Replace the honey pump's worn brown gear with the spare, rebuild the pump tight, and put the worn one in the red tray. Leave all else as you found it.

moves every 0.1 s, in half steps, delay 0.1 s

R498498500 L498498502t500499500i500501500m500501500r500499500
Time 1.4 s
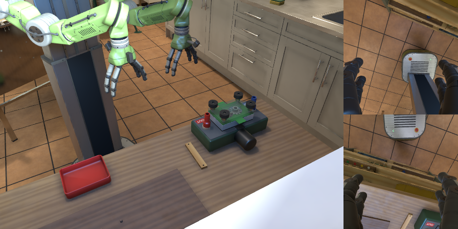C539 R453630459500600500569500572126t518426647i518574647m482574647r482426647e382586483 L506642514500600500430500428126t518574647i518426647m482426647r482574647e443595556

R498498494500502500500t500506500i500494500m500494500r500506500 L502496496500502500500t500494500i500506500m500506500r500494500
R497498480500508500500t500512500i500489500m500489500r500511500 L507492487500506500500t500488500i500512500m500512500r500488500
R497496458500516500500t500511500i500489500m500489500r500511500 L520482472500514500500t500489500i500512500m500512500r500488500
R495492432500522500500t500509499i500489499m500489499r500511499 L533472457500522500500t500491500i500511500m500511500r500489500
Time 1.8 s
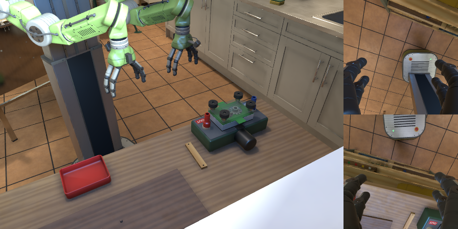C539 R453629455500600501574500568111t518437647i518564647m482564647r482436647e384586482 L508640511500600500427500432110t518563647i518437647m482437647r482563647e446595554

R496490412500528500500t500506500i500489500m500489500r500511500 L546466442500526500500t500494500i500511500m500511500r500489500
R495488402500534500500t500505500i500489500m500489500r500511500 L551462434500530500500t500495500i500511500m500511500r500489500
R495488398498536500500t500505500i500488500m500488500r500512500 L555456430500534498500t500495500i500511500m500511500r500489500
R494488396498536500500t500507500i500489500m500489500r500511500 L555456430498534498500t500493500i500511500m500511500r500489500
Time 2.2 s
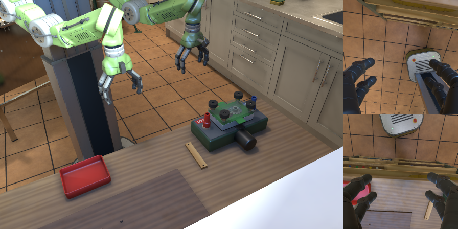C539 R452627434500600501588499548091t518444647i518551647m482551647r482449647e390584475 L519633497500600501413500450090t518556647i518449647m482449647r482551647e460589543

R492488396498536500500t500508500i500489500m500489500r500511500 L549458436498532500500t500492500i500511500m500511500r500489500
R492486396498536498500t500508500i500488500m500488500r500512500 L544462443498530500500t500492500i500511500m500511500r500489500
R493486402498534498500t500509500i500488500m500488500r500512500 L533470455498522498500t500491500i500512500m500512500r500488500
R493488410498532500500t500509500i500488500m500488500r500512500 L522478470500514498500t500491500i500512500m500512500r500488500
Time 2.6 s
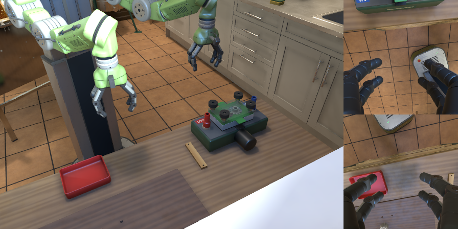C539 R452625411500600502597499523067t518454647i518537647m482537647r482463647e397582463 L529625485499600500405500470068t518546647i518462647m482462647r482538647e472583532

R495490430498526500500t500509500i500488500m500488500r500512500 L511488485500524498500t500491500i500512500m500512500r500488500
R497492454498516500500t500510500i500495500m500495500r500505500 L502496498498546498500t500490500i500506500m500506500r500494500
R496496478498526500500t500512500i500494500m500494500r500506500 L498498502498572500500t500488500i500506500m500506500r500494500
R498496496498546500500t500512500i500497500m500497500r500503500 L496498504500594500500t500488500e504500498
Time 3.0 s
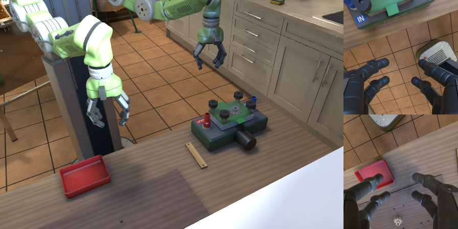C539 R451624400500600501600500504046t518466647i518528647m482528647r482472647e401580455 L531624482500600500400500503045t518534647i518472647m482472647r482528647e474583530

R498498502498572500500t500502500i500494499m500494499r500506499 L498498502500606500500t500498499i500507499m500507499r500493499e500492498
R500498502498594498500t500504498i500490497m500490497r500510497e502512498 L498500502500610500500t500495498i500511497m500511497r500489497e502492498
R498500502498594500500t500501500i500499500m500499500r500501500 L498498502500610500500t500498499i500501499m500501499r500499499
R498498502500578500500t500506499i500496499m500496499r500504499 L498498500500610500500t500496501i500496501m500496501r500504501e500500498
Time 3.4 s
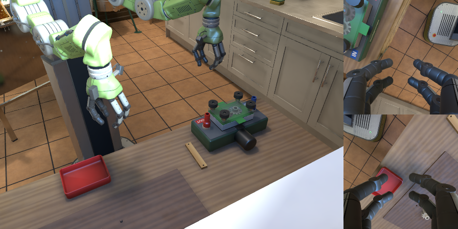C539 R451624400500600500584500446031t518473646i518520645m482520645r482480645e401583455 L531624483500600500433500574029t518527646i518481645m482481645r482519645e474582530

Rt500501501i500505502m500505502r500495502 L500500502500608500500t500498501
R498498502500490500500t500501501i500504501m500504501r500496501 L498498502500608500500
R498498502500452500500 L498498502500610500500i500499500m500499500r500501500e502500498
R498500502500430500500t500501500 L498498502500610500500
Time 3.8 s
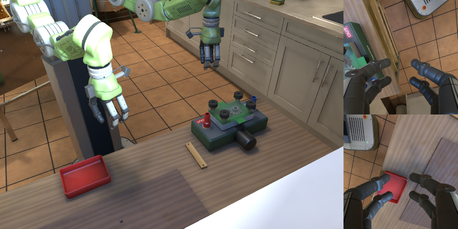C539 R451624400500600500583500445034t518474647i518524647m482524647r482476647e401583455 L531624482500600500508500600034t518525647i518475647m482475647r482525647e474583530

R498500502500430500500 L498498502500610500500e502496498
R498500502500440500500 L498500502500610500500
R498498502496460500500 L498498502500610500500e502496498
R498498502490484501500 L498498500500608500500
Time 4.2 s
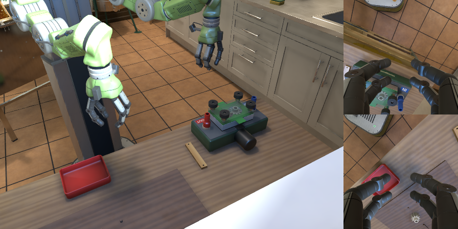C539 R451624400500600499599500485033t518475647i518525647m482525647r482475647e400581456 L531624483500600500579500562034t518525647i518475647m482475647r482525647e474582530

R498498504486498501500 L498498500500608500500e504502498
R498498502484500503500 L498500502500610500500e500498500
R498498502490500503500 L498498504500610500500
R498498502496500500500 L498498502498608500500e502500500
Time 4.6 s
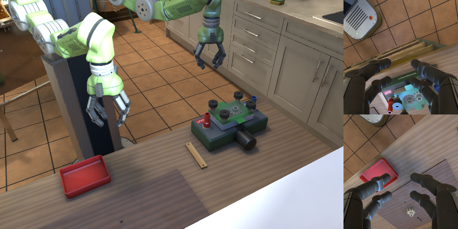C539 R451624400499600490599500487033t518475647i518525647m482525647r482475647e400583459 L531624483500600500599501485034t518525647i518475647m482475647r482525647e474583530

R498500502 L498498500498598500500
L498498500500580498500e500498498
L498498502500552498500
L498498502500522500500
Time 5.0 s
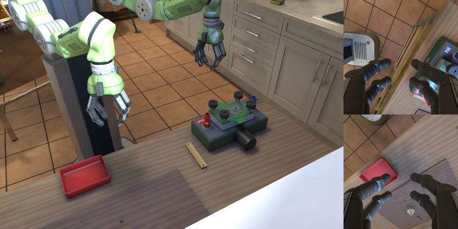C539 R451624400499599490599500487033t518475647i518525647m482525647r482475647e399583459 L531624483500600500574500432034t518525647i518475647m482475647r482525647e474582530

hold
L498498502500500500500
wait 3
R496496502 L496498502
hold
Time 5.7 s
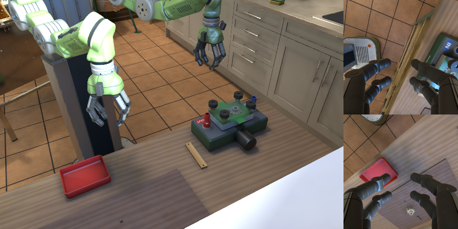C539 R451624400499599490599500487033t518475647i518525647m482525647r482475647e399583459 L531624483500600500572500431034t518525647i518475647m482475647r482525647e474582530

L496498502
hold
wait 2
R498498502e504504496 Le504500498
Re504508496 L498496502e504502496
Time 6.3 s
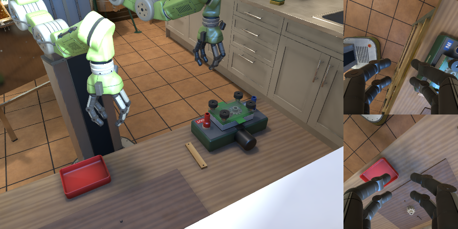C539 R451623400499599490599500487033t518475647i518525647m482525647r482475647e399584459 L531623483500600500572500431034t518525647i518475647m482475647r482525647e474582530

Re504508496 Le504504496
hold
Re504502496 Le504500496
Re504502496 Le504500496
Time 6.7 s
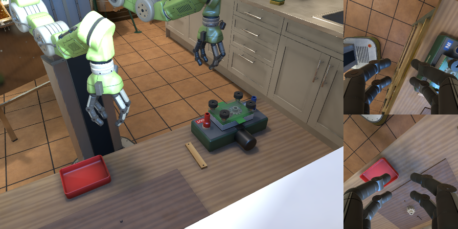C539 R451623400499599490599500487033t518475647i518525647m482525647r482475647e400585459 L531623483500600500572500431034t518525647i518475647m482475647r482525647e474583530

hold
hold
hold
R498498502
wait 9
B501501499
B507504493
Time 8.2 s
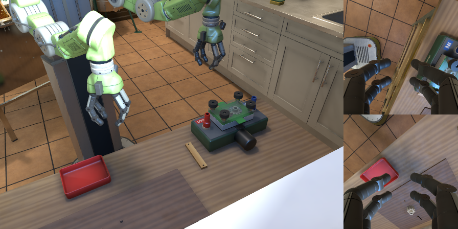C539 R451623400499599490599500487033t518475647i518525647m482525647r482475647e400585459 L531623483500600500572500431034t518525647i518475647m482475647r482525647e474583530

B516510483
B527517473
B536523464
B543526457
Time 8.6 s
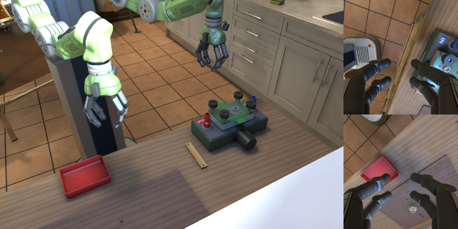C539 R451623395499599490598499481033t518475647i518525647m482525647r482475647e406585456 L535622473500600500568500427034t518525647i518475647m482475647r482525647e486583521

B547528453
B549530451
B548530451
B546527453
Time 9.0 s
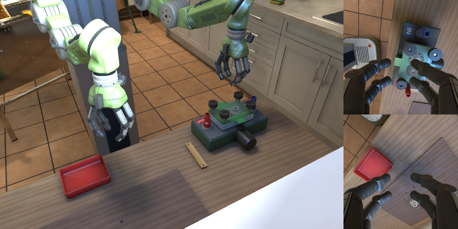C539 R456623382496599490594500467033t518475647i518525647m482525647r482475647e418585449 L551624447499600500557501418034t518525647i518475647m482475647r482525647e506583502

B541524458
B534520465
B524516474
B514509485
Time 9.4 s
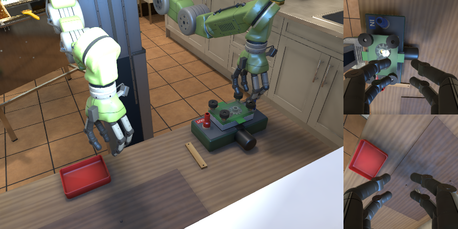C539 R456623370495599491590500456033t518475647i518525647m482525647r482475647e425585443 L558624424500600500547501411034t518525647i518475647m482475647r482525647e519583486

hold
hold
hold
hold
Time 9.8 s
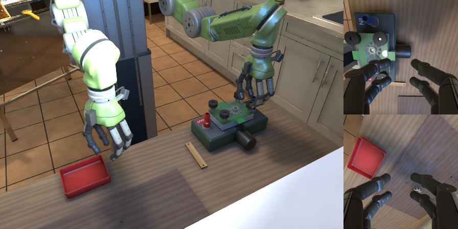C539 R455623370495599491589500454033t518475647i518525647m482525647r482475647e426585442 L557623421500600500545500411034t518525647i518475647m482475647r482525647e520583485

hold
hold
hold
hold
